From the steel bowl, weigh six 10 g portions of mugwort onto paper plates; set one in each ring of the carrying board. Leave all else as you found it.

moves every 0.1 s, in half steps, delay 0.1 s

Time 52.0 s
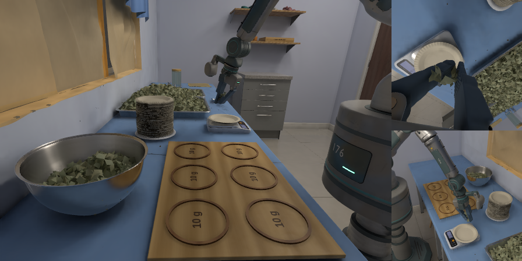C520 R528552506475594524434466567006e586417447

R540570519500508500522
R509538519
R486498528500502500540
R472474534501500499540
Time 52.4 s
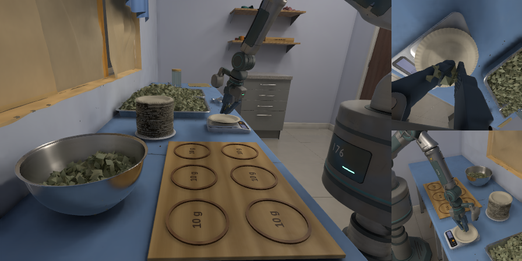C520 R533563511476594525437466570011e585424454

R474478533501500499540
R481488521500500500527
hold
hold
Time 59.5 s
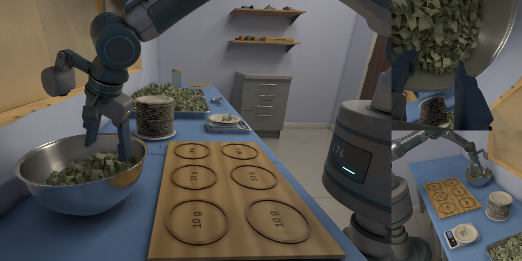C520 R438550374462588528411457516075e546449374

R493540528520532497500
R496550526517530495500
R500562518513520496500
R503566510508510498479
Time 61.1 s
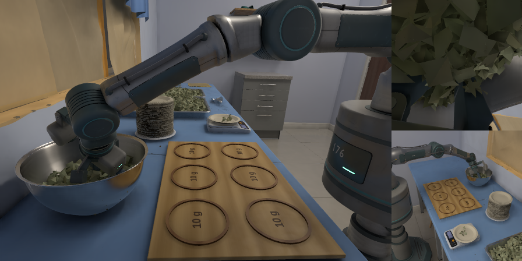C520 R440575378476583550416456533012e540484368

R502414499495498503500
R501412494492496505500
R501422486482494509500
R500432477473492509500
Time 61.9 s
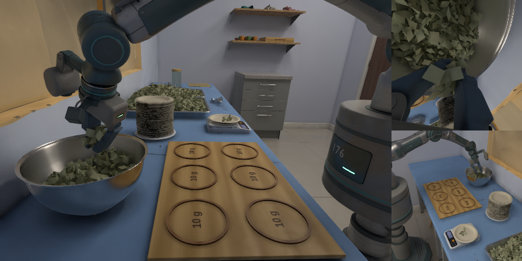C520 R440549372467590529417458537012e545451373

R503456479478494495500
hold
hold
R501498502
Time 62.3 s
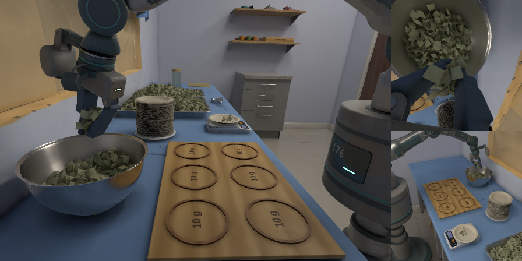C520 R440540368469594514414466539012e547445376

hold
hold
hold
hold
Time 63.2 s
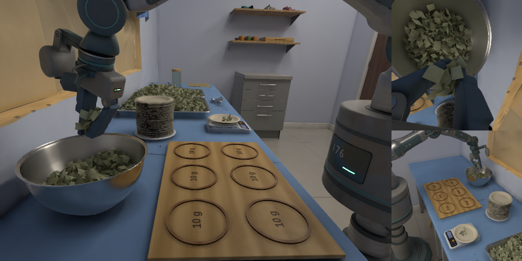C520 R439540368469594514414466539012e547445376

hold
hold
hold
hold
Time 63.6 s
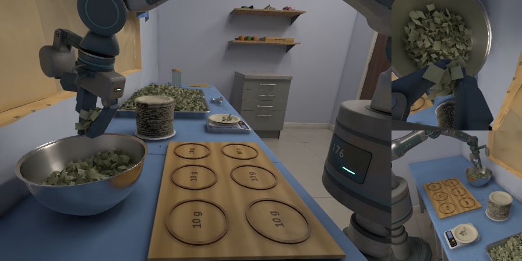C520 R439540368469594514414466539012e547445376

hold
hold
hold
hold
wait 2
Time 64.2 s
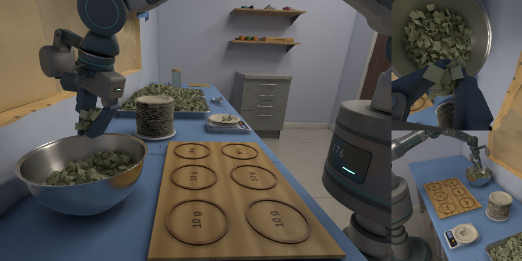C520 R439540368469594514414466539012e547445376

hold
hold
hold
hold
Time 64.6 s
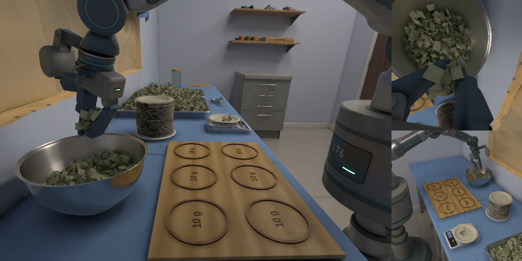C520 R439540368469594514414466539012e547445376

hold
hold
hold
hold
hold
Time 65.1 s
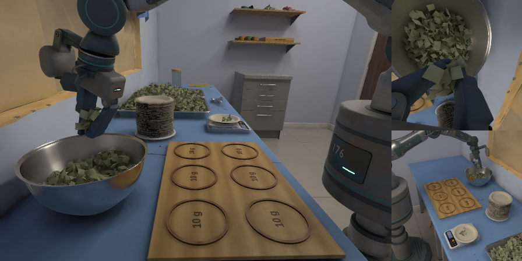C520 R439540368469594514414466539012e547445376

hold
hold
hold
hold
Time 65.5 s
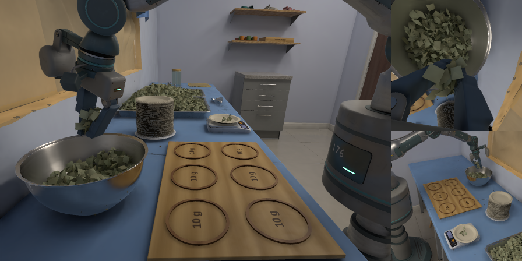C520 R439540368469594514414466539012e547445376

hold
hold
hold
hold
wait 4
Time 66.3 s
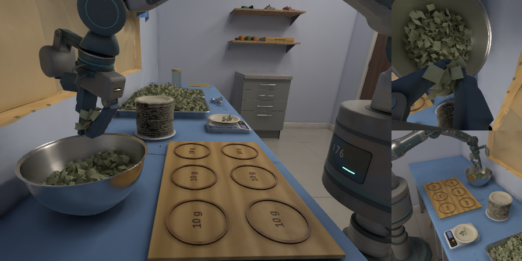C520 R439540368469594514414466539012e547445376

hold
hold
hold
hold
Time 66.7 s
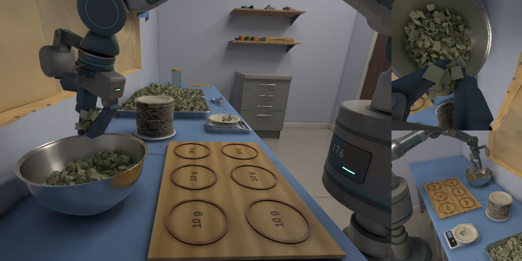C520 R439540368469594514414466539012e547445376

hold
hold
hold
hold
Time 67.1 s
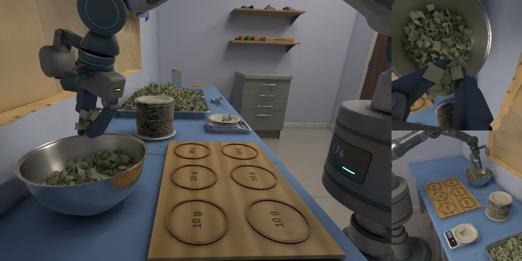C520 R439540368469594514414466539012e547445376

hold
hold
hold
hold
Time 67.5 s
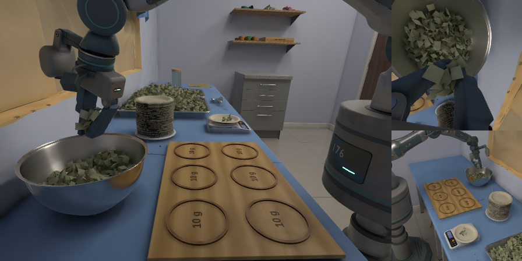C520 R439540368469594514414466539012e547445376

hold
hold
hold
hold
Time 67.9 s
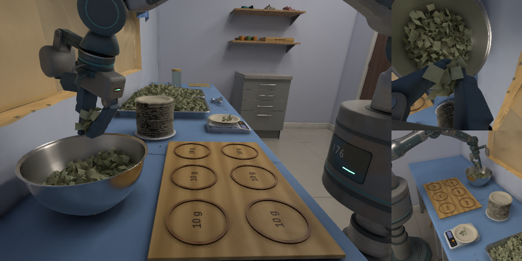C520 R439540368469594514414466539012e547445376

hold
hold
hold
hold
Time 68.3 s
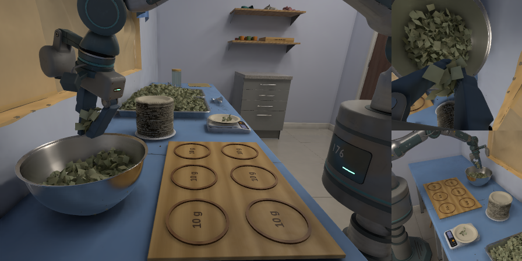C520 R439540368469594514414466539012e547445376

hold
hold
hold
hold
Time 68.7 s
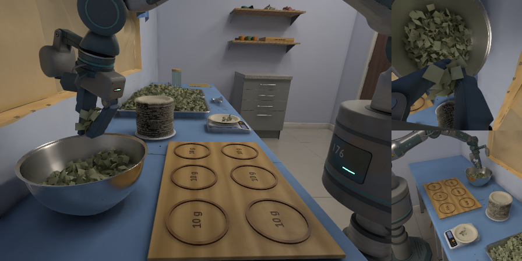C520 R439540368469594514414466539012e547445376

R505494515
R507490530500502500500
R509484553500504500500
R513480569500504500500
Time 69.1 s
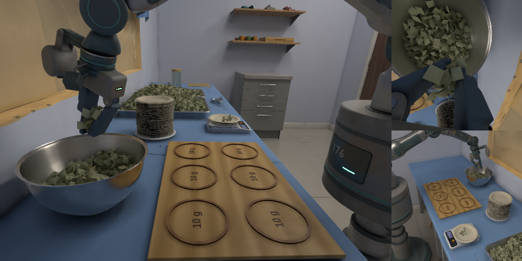C520 R440540370469594515415466539012e547444378

R517474592500506500500
R522470605500506500500
R526468610500508500500
R529468609500508500500
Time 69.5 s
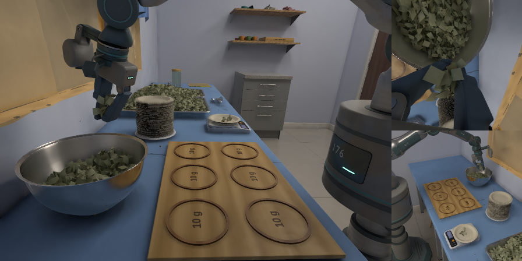C520 R442536387469594516416466542012e549437386

R532470608500508500500
R536472608500506500500
R540478608500506500500
R543482607500508500500
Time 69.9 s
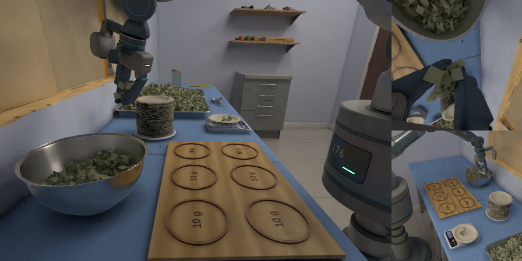C520 R448530409470594517418466546012e554429396

R547488604500508500500
R549492604502508499500
R553494604502508499500
R556498602502508499500
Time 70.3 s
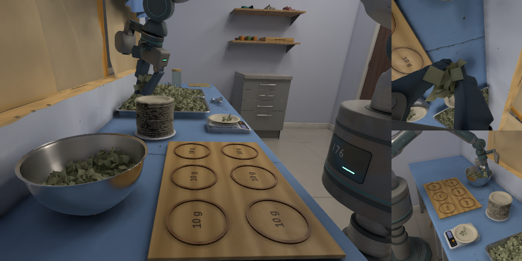C520 R457528430471594518421466551012e559423406

R561498599500508500500
R564498597500508500500
R566496593500508500500
R568496591502508499500
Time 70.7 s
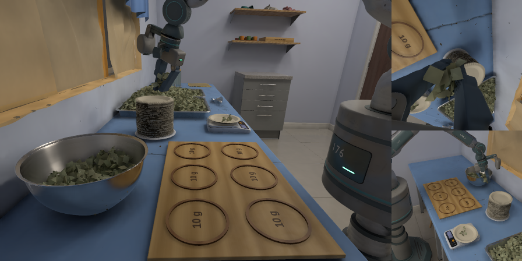C520 R468528451472594519424466555012e565419416

R573496588502508499500
R577496587502508499500
R580498585500508500500
R582498583500508500500
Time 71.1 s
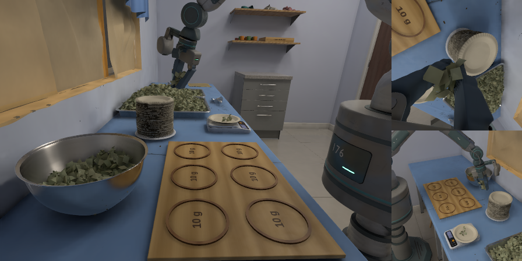C520 R482528469473594521427466559012e572415424

R584506579502508499500
R585512575502508499500
R585528569502508499500
R584540564500508500500
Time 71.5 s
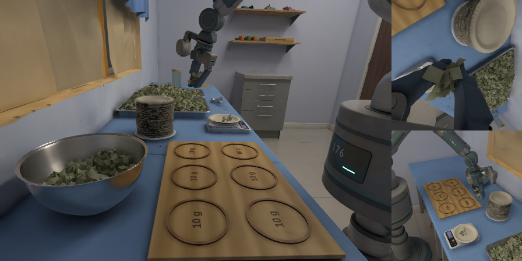C520 R498530486474594522430466562012e579412431

R583552557500508500500
R582558555500508500500
R581562549501508499500
R583564547501508499500
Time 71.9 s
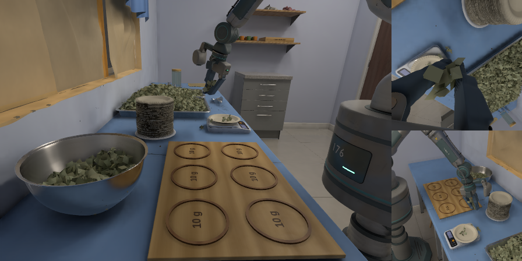C520 R514540498475594523433466566012e584413440

R583566544501506499500
R580566540500506500500
R562570528500506500500
R539568519501504501519
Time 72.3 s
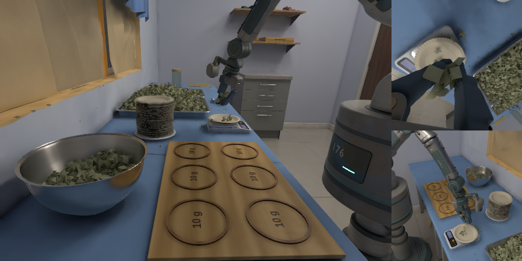C520 R530554508477594525436466569012e586418449

R508540518
R489502525501500499538
R478480528
R477482525500500500522
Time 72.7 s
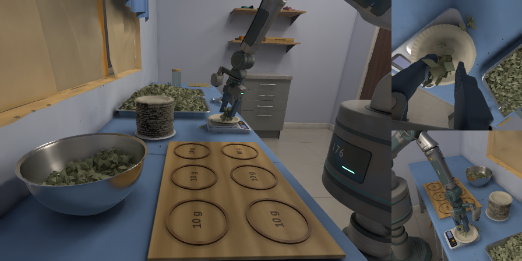C520 R533562513477594525437466570050e585424455

R485490516
hold
R500496500
hold
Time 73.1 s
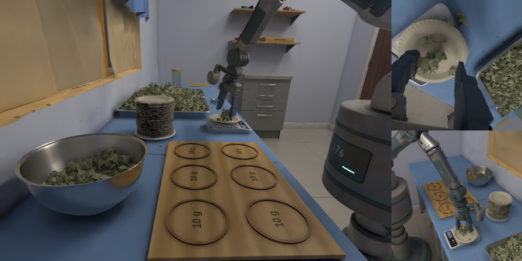C520 R530561516477594525437466570072e585426456

hold
hold
hold
R503496497
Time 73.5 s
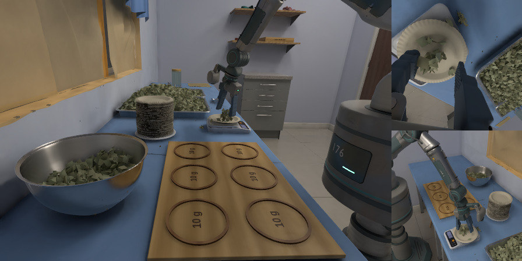C520 R529560516477594525437466570072e585426456

R502496494
hold
hold
hold
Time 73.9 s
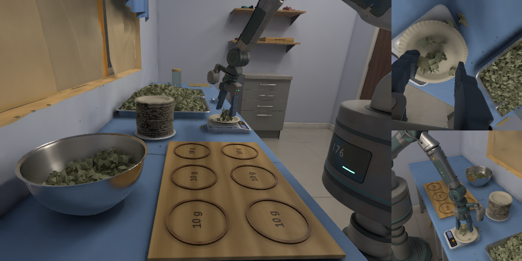C520 R529560516477594525437466570072e585425455

hold
R501486472500496500500
R501478445500492500500
R501476421500490500500
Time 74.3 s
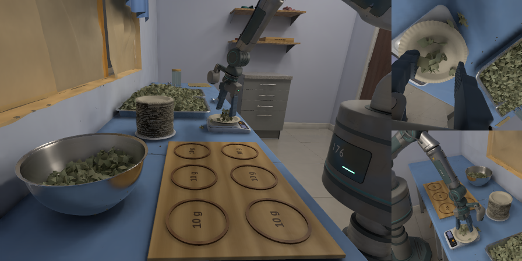C520 R529560515477594525437466570072e585425455

R504484416500490500500
R506488416500490500500
R506490421500490500500
R505492448
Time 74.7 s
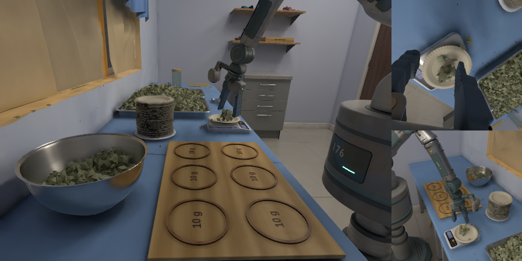C520 R530557499475594524432466565072e585417447

R504496477
hold
hold
hold
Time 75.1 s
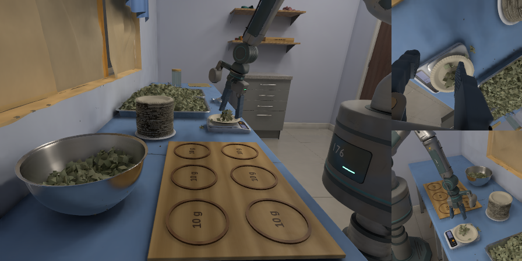C520 R530556492475594523430466563072e585415444

R461490476500492500500
R423486454500484500500
R400484439500478500500
R405484436500478500500
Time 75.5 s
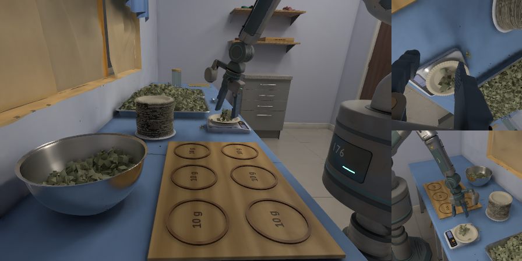C520 R523555488474594522427466560072e582415441

R409484434500480500500
R410484429500480503500
R413484426499480503500
R417484422499480503500
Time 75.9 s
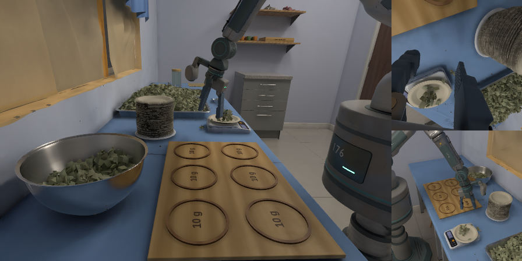C520 R504552475471594518419466549072e574417433

R419484417500480500500
R422484415500480500500
R424484412498482501500
R428486411499482503500
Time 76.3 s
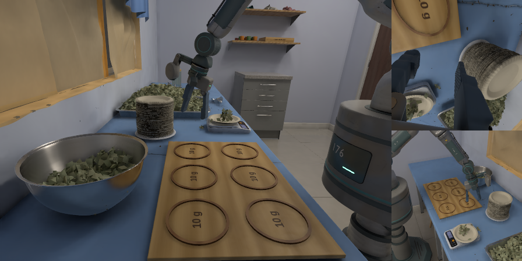C520 R487550459469594514413466537072e568420425

R431486409499482503500
R434486407501480502500
R436484403500482500500
R441484401498482501500
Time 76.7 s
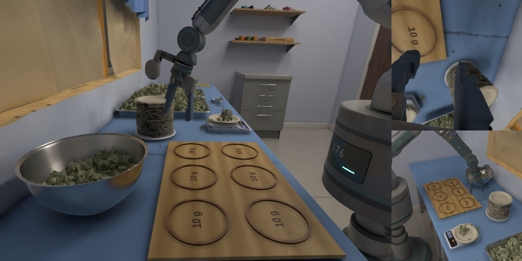C520 R473548442467594510410466526072e562422416

R445484399499482502500
R448486399499482502503
R451486396500482502500
R454486394500482500500
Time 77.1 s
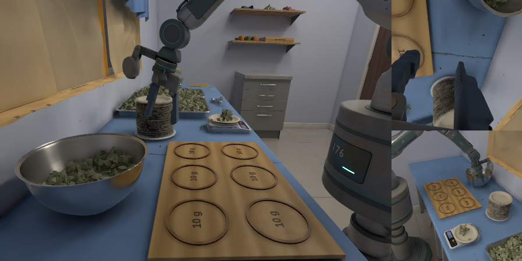C520 R462545422467594506407466515072e558425407

R459486393500482500500
R461486391498482500500
R464486390498482502500
R467486389498484502500
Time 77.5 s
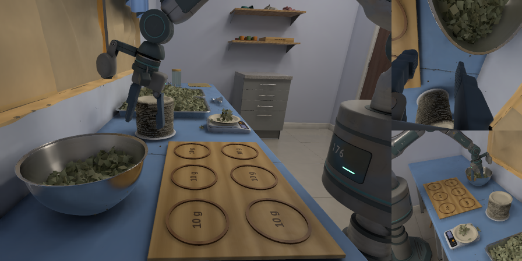C520 R453543400467594502406466503075e554429397

R473486388500484502500
R476486388500484502500
R479490387500484500500
R481490394498484500500
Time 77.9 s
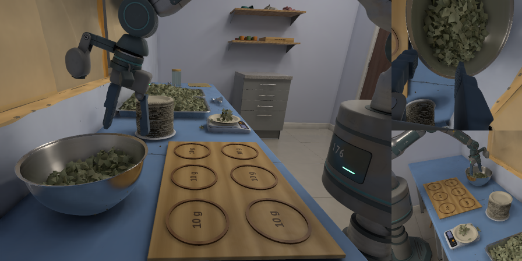C520 R447541378466594498406466493075e552433387

R490494433
R499496474
hold
hold
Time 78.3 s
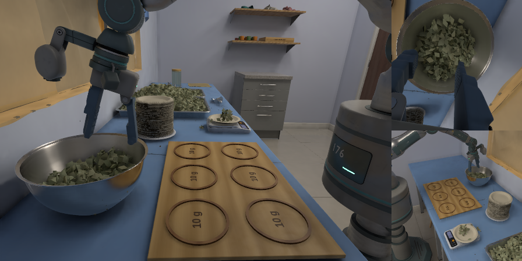C520 R444540363467594495407466486075e550437380

hold
hold
hold
R501498504
hold
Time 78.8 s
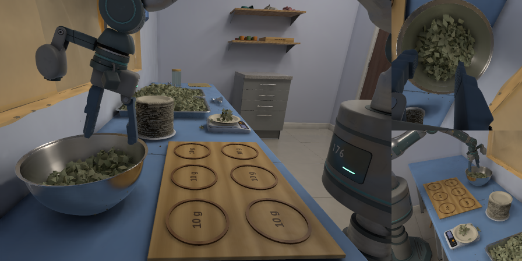C520 R444540363466594495407466486075e550437380

hold
hold
R481532491501500496500
R462568484501500492500
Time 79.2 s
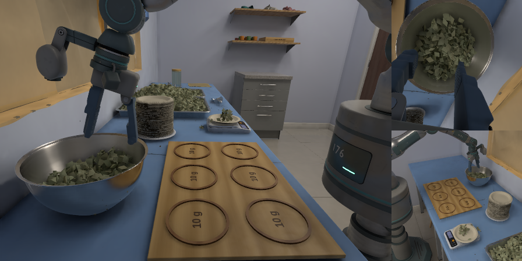C520 R444540364467594495407466486075e550437381

R454598479501500490500
R462594483501500494500
R479584489501500496500
R491576495
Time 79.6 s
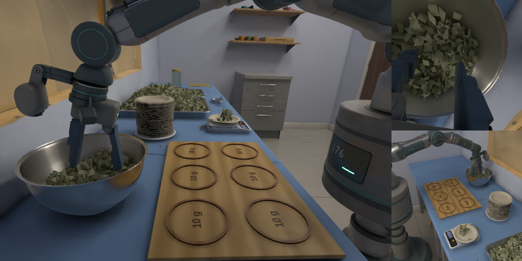C520 R435558360473596496405472486075e542459378

R498572500
R502568500500500502478
R510550503
R516528502500500502460
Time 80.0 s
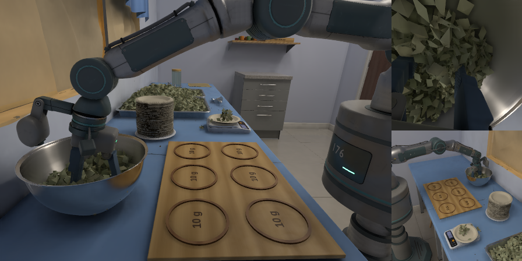C520 R434573359473596496405473486075e539474377

R520514503500500502460
R518512503500500502460
R518514505500500500475
R518514505
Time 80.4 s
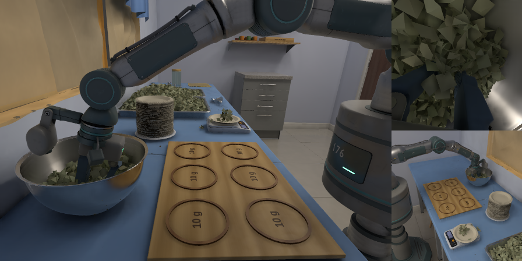C520 R437577360473596496405473486010e539473377

R512508502
hold
hold
R504494501
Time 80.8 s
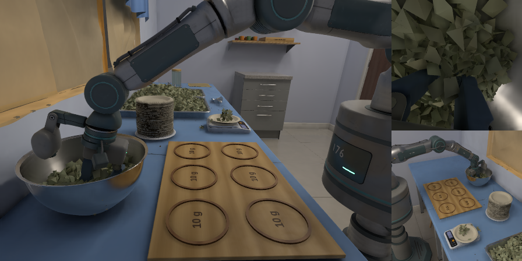C520 R439578360473596496405473486010e539471377

R504464501
R502432502500500502500
R500410502499500506500
R500412502499500510500
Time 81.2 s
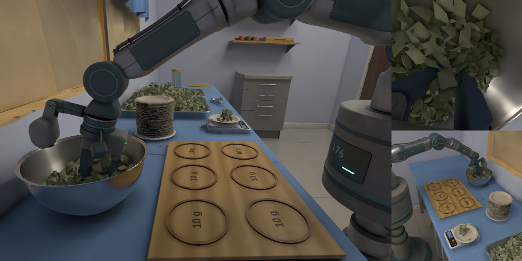C520 R439570360472596496405472486009e540466378

R493426503497500520500
R489442505496500530500
R489454507495500534500
R489456507495500536500
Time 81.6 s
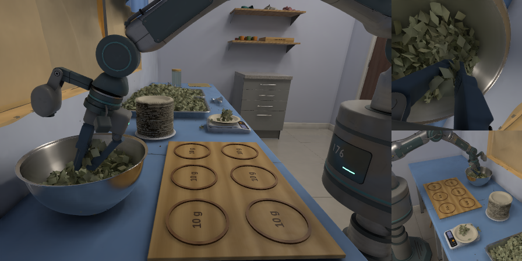C520 R437557361458590494411457487009e544451379

R489456506495500536500
R489456506495500536500
R489458505495500534500
R492460501495500532500
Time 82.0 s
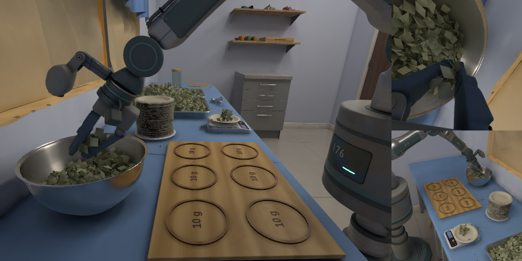C520 R434549362437577490424436489009e549440380

R492460503495500532500
R491458505495502534500
R493466505496500526500
hold
